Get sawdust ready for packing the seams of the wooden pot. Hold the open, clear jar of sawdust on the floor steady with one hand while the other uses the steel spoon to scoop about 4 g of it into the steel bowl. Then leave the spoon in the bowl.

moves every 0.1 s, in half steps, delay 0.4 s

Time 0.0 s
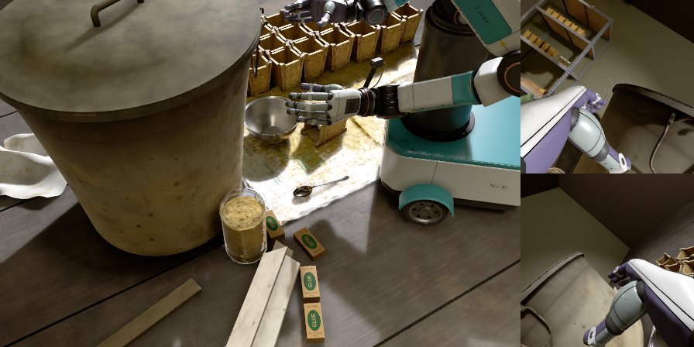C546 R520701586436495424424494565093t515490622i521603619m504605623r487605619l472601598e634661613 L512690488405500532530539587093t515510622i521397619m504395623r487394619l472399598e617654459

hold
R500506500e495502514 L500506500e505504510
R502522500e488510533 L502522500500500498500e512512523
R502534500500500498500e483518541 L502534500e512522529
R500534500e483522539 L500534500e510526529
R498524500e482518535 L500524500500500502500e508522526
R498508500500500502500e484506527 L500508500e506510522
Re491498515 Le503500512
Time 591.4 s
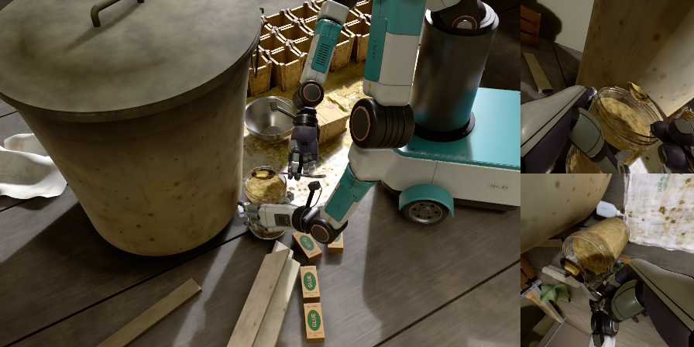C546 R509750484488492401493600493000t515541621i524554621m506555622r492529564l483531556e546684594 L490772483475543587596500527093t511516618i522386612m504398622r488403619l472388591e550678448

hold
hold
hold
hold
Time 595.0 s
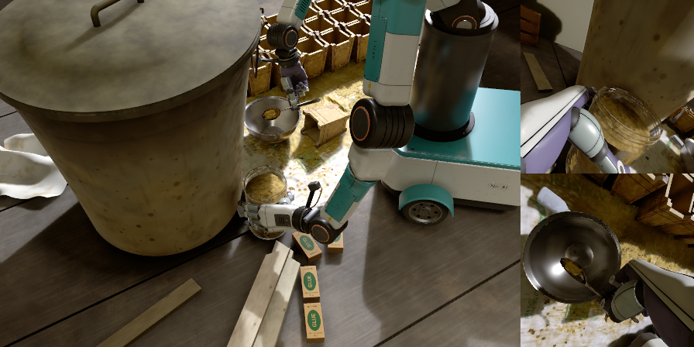C546 R513771575521570432508568573000t515541621i523554621m507555623r492529564l483531556e539664635 L490772482475543587596500527093t511516619i522386612m504398622r488403619l472388591e550678448

R496508500531486492500
R496508500534488494500 L500500500
R498508502534488494500e477510427
R496508500534488494500e480512423
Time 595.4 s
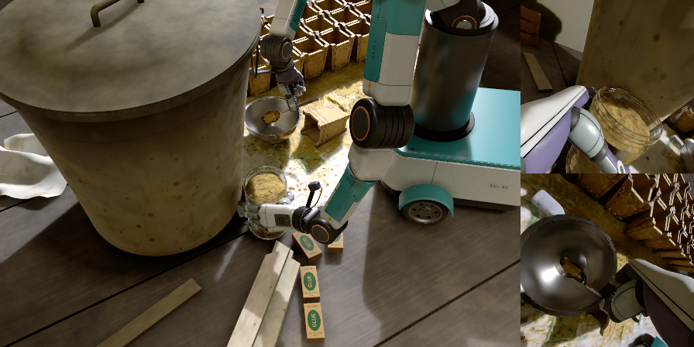C546 R512773576531583454504547588000t515541621i523554621m507555623r492529564l483531556e532666625 L490772482475543587596500527093t511516619i522386612m504398622r488403619l472388591e550678447

R494508500532486494500e490516421
R498510500529488492500e498516422 L500500500
R496508500526490494500e505516425 L500498500
R498506498520492497500e510514443
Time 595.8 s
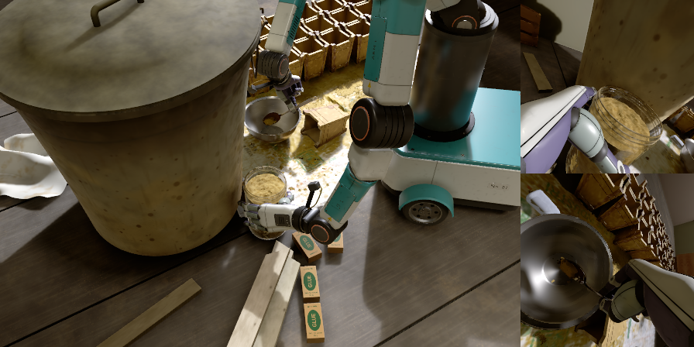C546 R512775578540589479497524597000t515541621i523554621m507555623r492529564l483531556e527668611 L490772482476543587596500527093t511516619i522386612m504398622r488403619l472388591e550678448

R498502500512494499500
R502500500506498500500m499495497
hold
hold
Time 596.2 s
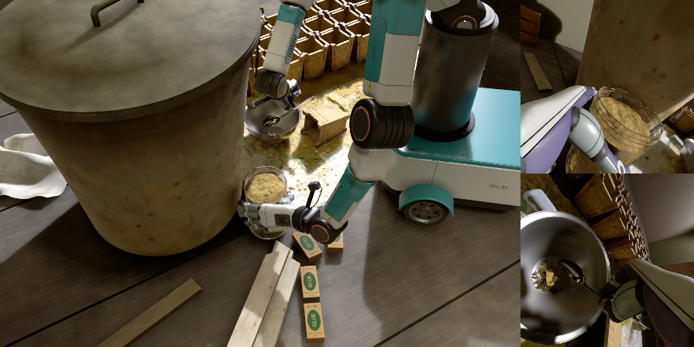C546 R511777579546589503489502599000t515542621i523554621m507555623r492529564l483531556e526672594 L490772482475543587596500527093t511516619i522386612m504398622r488403619l472388591e550678447

hold
R502494500492504503500
R504490500484508503500
R506484498478512506500
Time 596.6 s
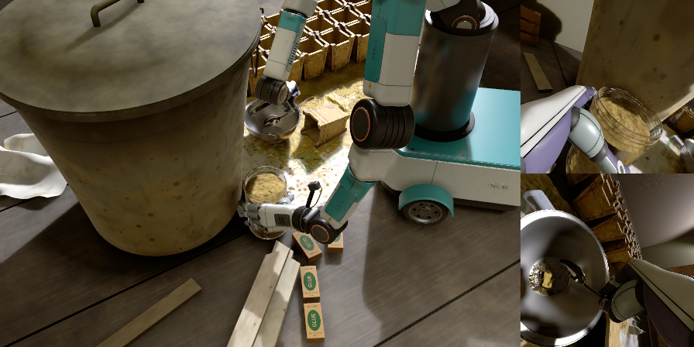C546 R511778579546588509487497599000t515541621i523554621m506555622r492529564l483531556e526673589 L490772482475543587596500527093t511516619i522386612m504398622r488403619l472388591e550678447

R508478495473514508500
R508474495469516508500
R508476493469518508500
R508476493469518508500
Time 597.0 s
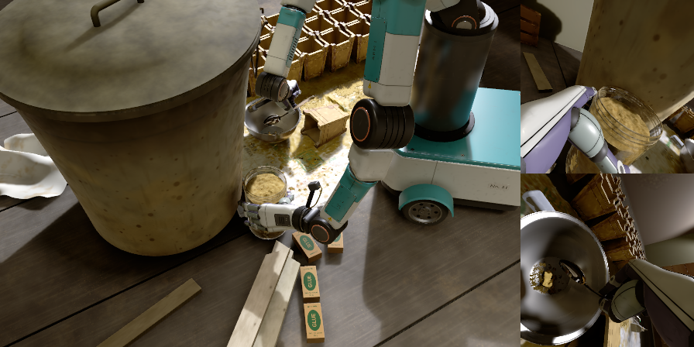C546 R511777579545589503489502599000t515541621i523554621m506555622r492529564l483531556e526672595 L490772482475543587596500527093t511516619i522386612m504398622r488403619l472388591e550678447

R510476493467516508500
R510476493467516508500
R509476489468518506500
R507474479468518504500
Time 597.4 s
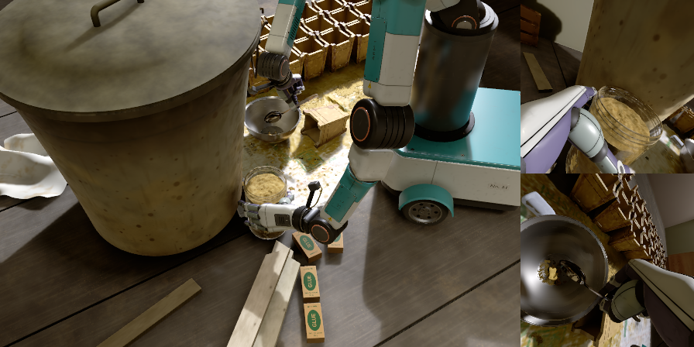C546 R513772576538590478500524597000t515541621i523554621m506555622r492529564l483531556e527668613 L490772482475543587596500527093t511516619i522386612m504398622r488403619l472388591e550678447

R504472466468518504500
R502468450468520502500e518494523 L500500500
R502466436470522498500
R499464428472524496500
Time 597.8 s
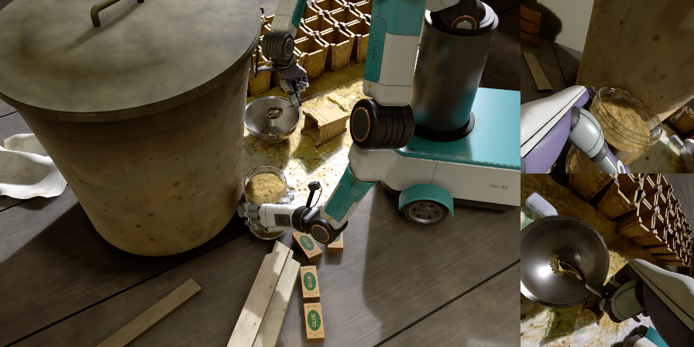C546 R514767574529585455509544589000t515541621i523554621m506555622r492529564l483531556e533665629 L490772483475543587596500527093t511516619i522386612m504398622r488403619l472388591e550678447

R501464424472522494500
R501464422470522496500
R499464422470522496500e511514491
R500464420470522494500e511514487
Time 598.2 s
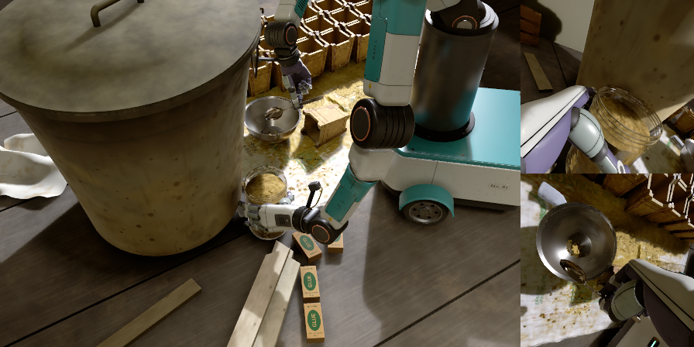C546 R514759562518570431522566572000t515541621i523554621m506555622r492529564l483531556e537664634 L490772482475543587596500527093t511516619i522386612m504398622r488403619l472388591e550678448

R498464420472524494500e513520483
R500466420472524494500e517524479 L500498500
R496468420472524494500e516524475
R494468422473524492500e514524471
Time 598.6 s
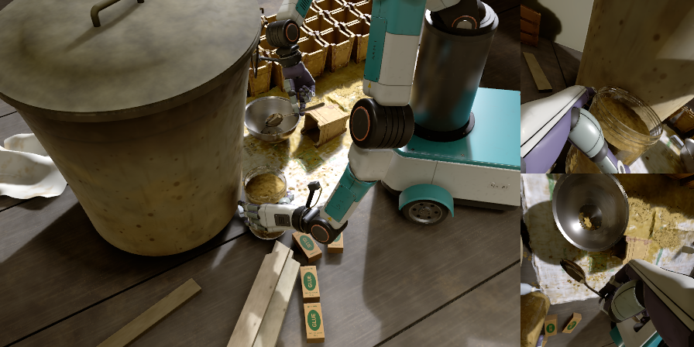C546 R514751544507552415535579551000t515541621i523554621m506555622r492529564l483531556e541668632 L490772483475543587596500527093t511516619i522386612m504398622r488403619l472388591e550678448

R493470424475526490500
R493474426477526488500
R491476428479526487500
R487478431479526485500
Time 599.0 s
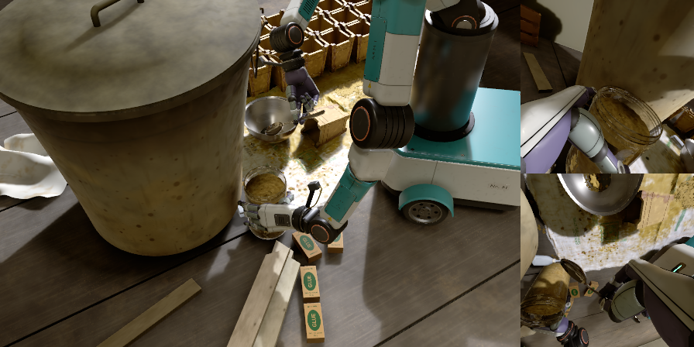C546 R513744528494535406545585529000t515541621i523554621m506555622r492529564l483531556e544672627 L490772482475543587596500527093t511516619i522386612m504398622r488403619l472388591e550678447

R487480433481526483500e511522457
R486482437483526481500e507518455
R482482439485526481500 L500500500
R482484439485526481500
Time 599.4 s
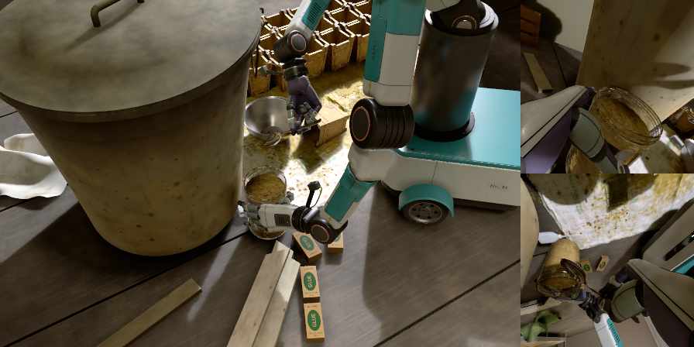C546 R510736509476517404556583500000t515541621i523554621m506555622r492529564l483531556e547678619 L490772482475543587596500527093t511516618i522386612m504398622r488403619l472388591e550678447

R484484439484526479500
R484484443485524481500e532522440
R484486449487522483500e555526430
R489492465491516487500e554520438
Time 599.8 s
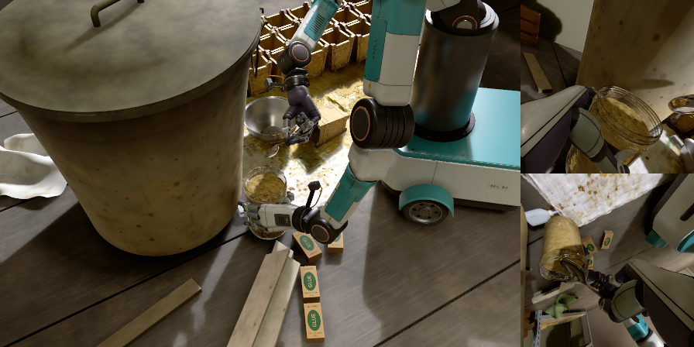C546 R506732495459508409565572477000t515541621i523554621m506555622r492529564l483531556e550683609 L490772483475543587596500527093t511516618i522386612m504398622r488403619l472388591e550678448

R494494478495510492500e537512459
Re519506481
R500498498500502500500
hold
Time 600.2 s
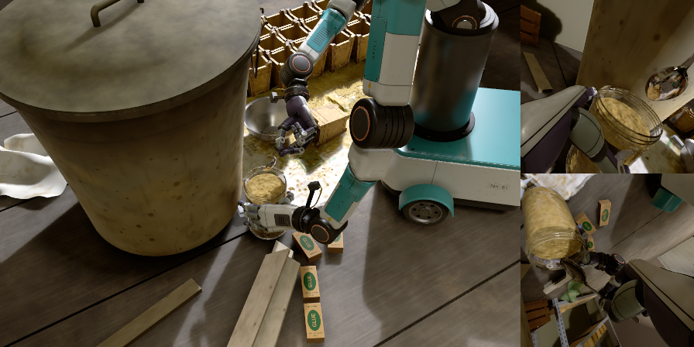C546 R502729483444506418569559457000t515541621i523554621m506555622r492529564l483531556e557688595 L490772482475543587596500527093t511516619i522386612m504398622r488403619l472388591e550678448

Rt501510495i499495498m500496498
hold
R500502500500500498500
R496514502497500492500
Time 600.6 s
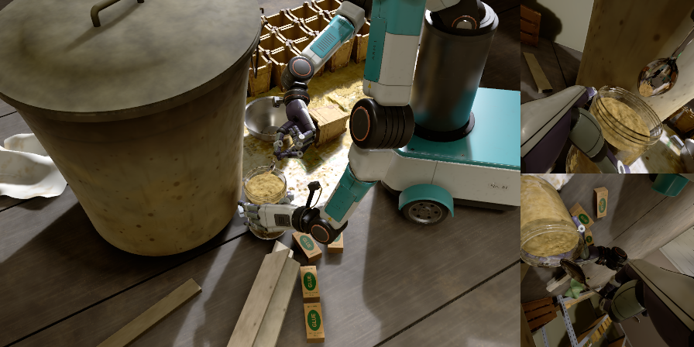C546 R501728480440506420569555453000t515541621i523554621m506555622r492529564l483531556e562689589 L490772482475543587596500527093t511516619i522386612m504398622r488403619l472388591e550678447

R492526505495500486500
R488542507494498478500
R486552507492498474500
R486552505492500478500e472492470
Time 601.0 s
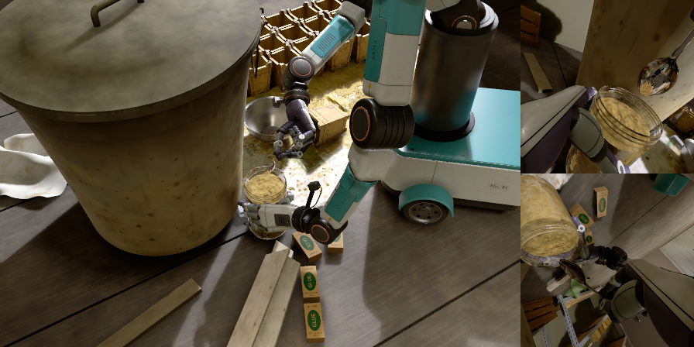C546 R501729480440506420569555453000t515541620i524554621m506555622r492529564l483531556e562689589 L490772482475543587596500527093t511516619i522386612m504398622r488403619l472388591e550678447

R492552503495500484500e468490474
R494550502495500490500e470490472
R496544502496500494500e474490470
R504530502498498502500e483492481
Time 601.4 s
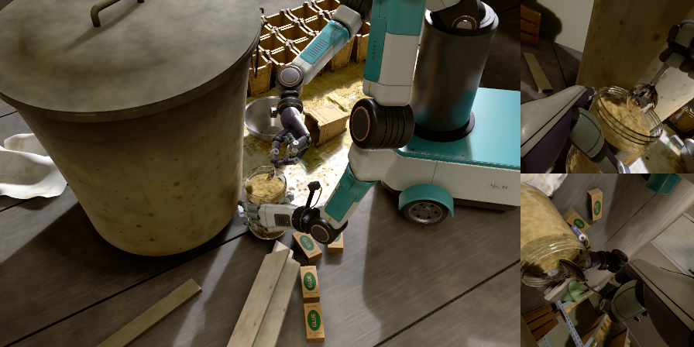C546 R498737481442511419577541451000t515541620i524554621m506555622r492529564l483531556e559689585 L490772482475543587596500527093t511516619i522386612m504398622r488403619l472388591e550678447

R512516501501492510500e492496497
R518506501503488520500e497500508
R522500498506484528500e495500518
R522500496506482530500e491498519
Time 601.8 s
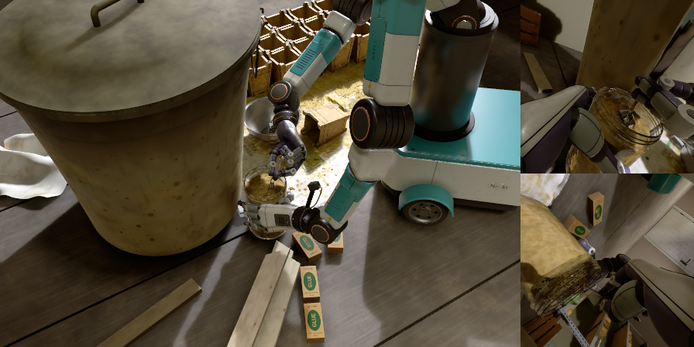C546 R497748482443513419580532449000t515541620i524554621m506555622r492529564l483531556e553686578 L490772482475543587596500527093t511516619i522386612m504398622r488403619l472388591e550678447

R518504497506482530500e487498515
R514504497508484529500e489496511
R510502497508484529500
R508500499510486531500
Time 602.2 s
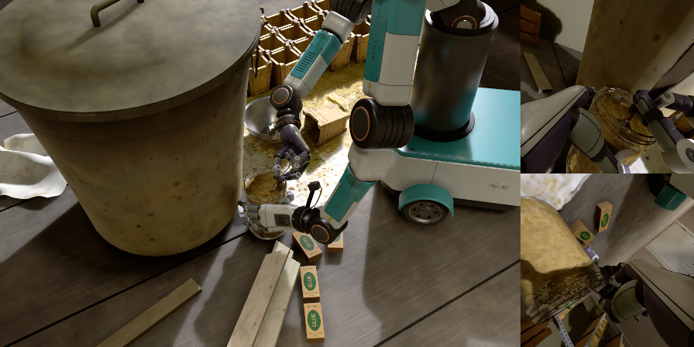C546 R501750481449507414578544457000t515541620i524554621m506555622r492529564l483531556e551686579 L490772482475543587596500527093t511516619i522386612m504398622r488403619l472388591e550678448

R508502501510488533500
R510502503510490533500
R510504503510490531500
R508504503508490531500
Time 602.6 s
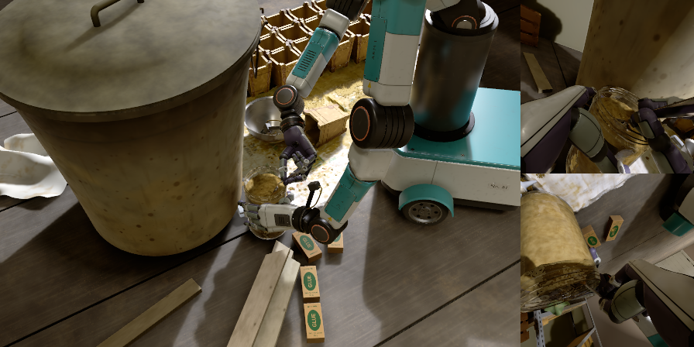C546 R504751481459501409571563469000t515541620i524554621m506555622r492529564l483531556e549685582 L490772482475543587596500527093t511516619i522386612m504398622r488403619l472388591e550678448

R506504506508492533500
R508504505508492534500
R506504506508490534500e497500514
R504506506506490534500
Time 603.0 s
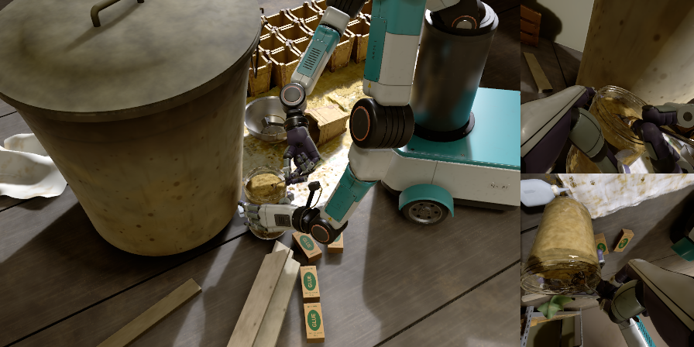C546 R507752481468500405555581481000t515541620i524554621m506555622r492529564l483531556e549685585 L490772482475543587596500527093t511516619i522386612m504398622r488403619l472388591e550678448

R504506506506492534500
R506504504506492534500
R504502504506494534500
R502496502504496532500
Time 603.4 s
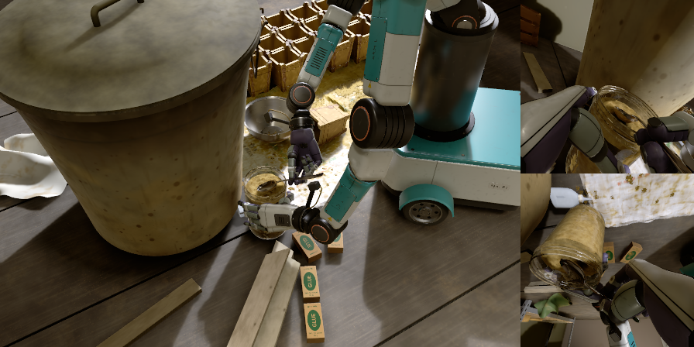C546 R509753482475498403533594490000t515541620i524554621m506555622r492529564l483531556e550686588 L490772483475543587596500527093t511516619i522386612m504398622r488403619l472388591e550678448

R500486502504498528500
R502480500503498520500
R500480500501500514500
R498488500
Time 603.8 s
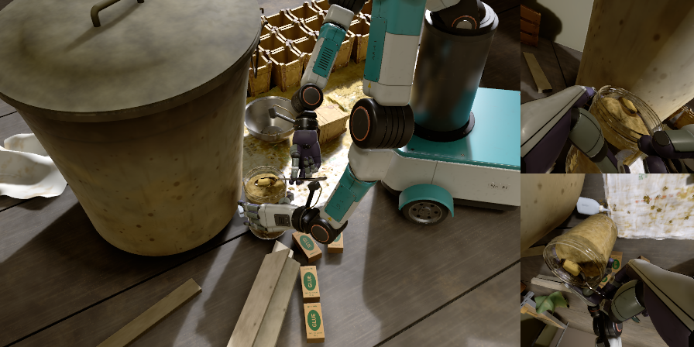C546 R510754483481497402508600496000t515541620i524554621m506555622r492529564l483531556e551686590 L490772483475543587596500527093t511516619i522386612m504398622r488403619l472388591e550678448

hold
R498498500
hold
hold
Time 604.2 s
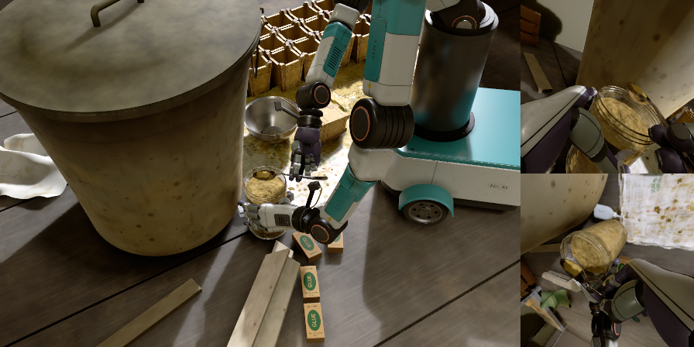C546 R510750483483496401492600498000t515541620i524554621m506555622r492529564l483531556e555687592 L490772482475543587596500527093t511516619i522386612m504398622r488403619l472388591e550678448

L500498500
Rt502510496
hold
hold
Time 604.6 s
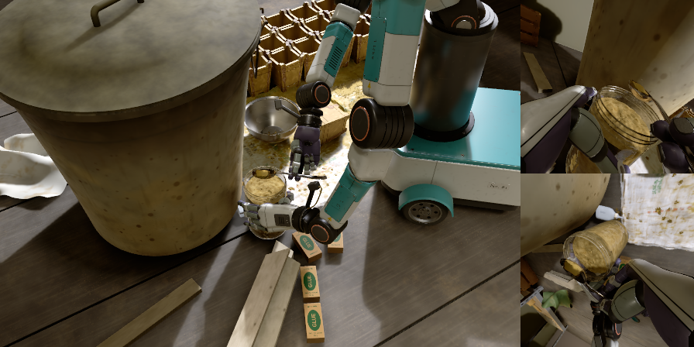C546 R509750483483496402492600497000t515541620i524554621m506555622r492529564l483531556e555687592 L490772483475543587596500527093t511516619i522386612m504398622r488403619l472388591e550678448

hold
R501498520504498500500e499498520
R505500544506498500500
R509500566508498497500
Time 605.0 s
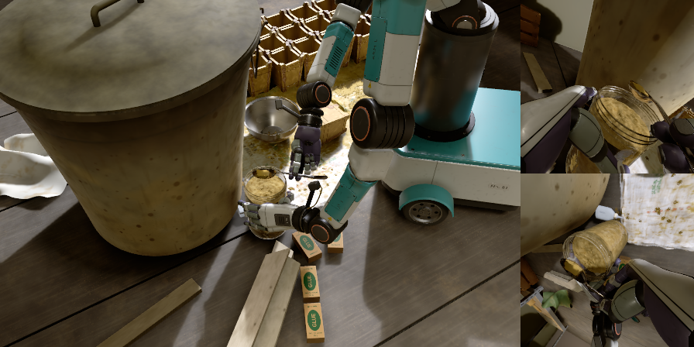C546 R510750483483496402492600498000t515541620i524554621m506555622r492529564l483531556e556687592 L490772483475543587596500527093t511516618i522386612m504398622r488403619l472388591e550678447

R510500578512498495500
R508502586512498495500e513490569
R508504586512496495500e505484570
R508506586514496495500e503480566
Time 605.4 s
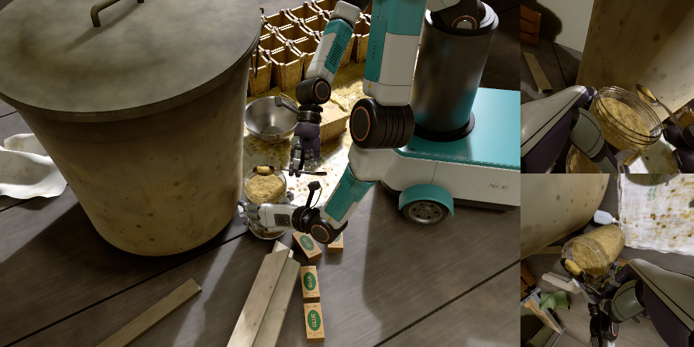C546 R510750488484499401492600500000t515541620i524554621m506555622r492529564l483531556e556687597 L490772482475543587596500527093t511516618i522386612m504398622r488403619l472388591e550678448

R506508584514496495500e500478562
R506512584512496495500e498476558
R504514584512496495500e498476554
R502514584514496495500e498474550
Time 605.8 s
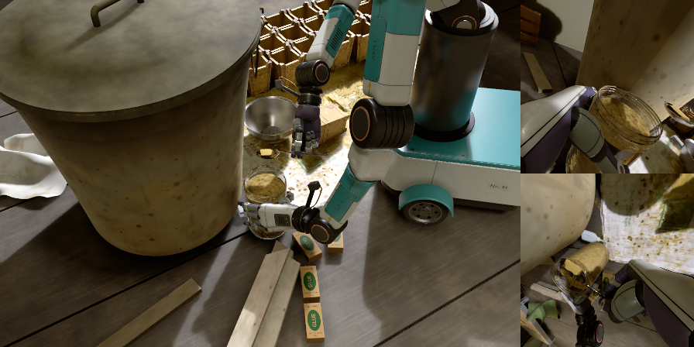C546 R512751504485507401495600508000t515541620i524554621m506555622r492529564l483531556e560685612 L490772483475543587596500527093t511516618i522386612m504398622r488403619l472388591e550678447

R502516582514496495500e495474546
R502518582514496495500e495474542
R502522582514496493500e495476538
R500522582514496493500e494476532
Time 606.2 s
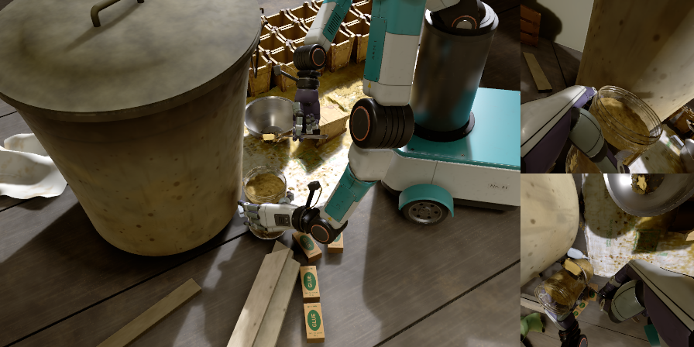C546 R513754525489519402499598519000t515541620i524554621m506555622r492529564l483531556e560680625 L490772483475543587596500527093t511516618i522386612m504398622r488403619l472388591e550678447

R500522582514496493500e496476530
R498522582514496495500e496478526
R500524582516494495500
R499522576520494493500
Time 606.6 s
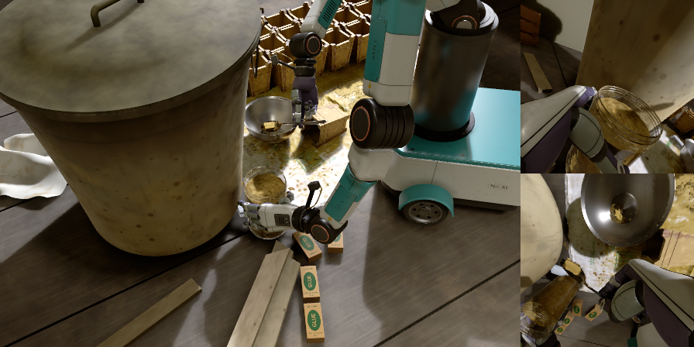C546 R514759543493529405503596529000t515541620i524554621m506555622r492529564l483531556e559675634 L490772483475543587596500527093t511516618i522386612m504398622r488403619l472388591e550678447

R499520568521492490500
R497516546526490492500
R496512526531488492500
R497508510533488492500t501509497i499494498
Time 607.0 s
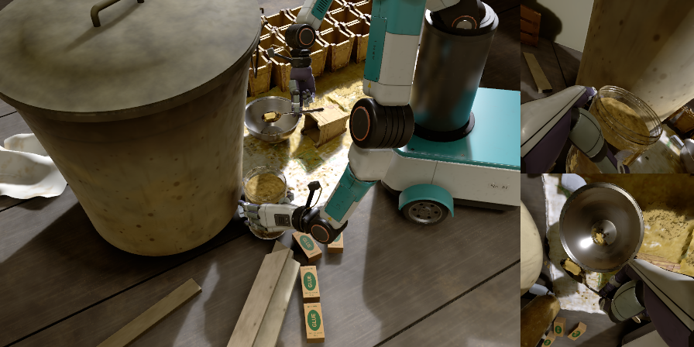C546 R514764562498540408506592540000t515541620i524554621m506555622r492529564l483531556e558670640 L490772483475543587596500527093t511516618i522386612m504398622r488403619l472388591e550678448

R494504504534488494500
R496506502534486494500e458502473 L500500500
R494506502534486494500
R496506504534488492500
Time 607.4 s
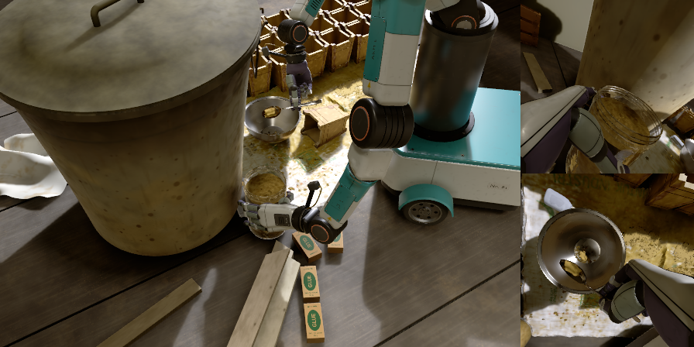C546 R514769573507557418508582557000t515541620i524554621m506555622r492529564l483531556e554668641 L490772482475543587596500527093t511516618i522386612m504398622r488403619l472388591e550678448

R496506502532488492500 L498498502
R496508500532488494500
R496508500534486494500 L500500500
R496506500533486492500
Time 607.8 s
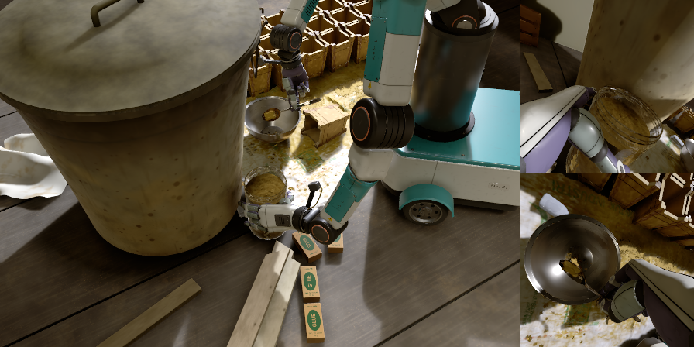C546 R513771574517573434506566574000t515541621i524554621m506555622r492529564l483531556e546669635 L490772482475543587596500527093t511516618i522386612m504398622r488403619l472388591e550678448

R494506500533488492500
R496510500533488492500e469508436
R498510500532486494500e473508432
R498508500532486494500e481510429
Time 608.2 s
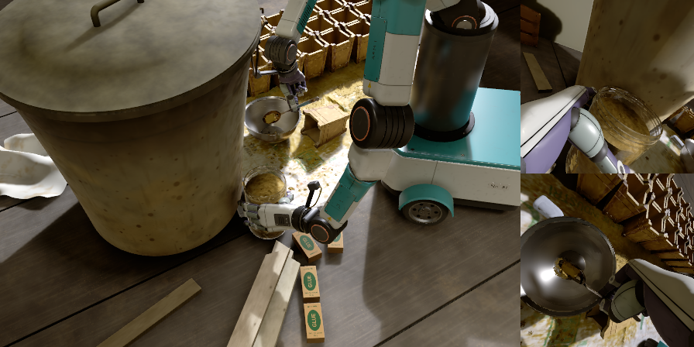C546 R513773576526585455502546589000t515541621i524554621m506555622r492529564l483531556e539671625 L490772483475543587596500527093t511516618i522386612m504398622r488403619l472388591e550678448

R496508500532488494500
R496510500530488494500
R498508502526490494500
R500504500520494495500
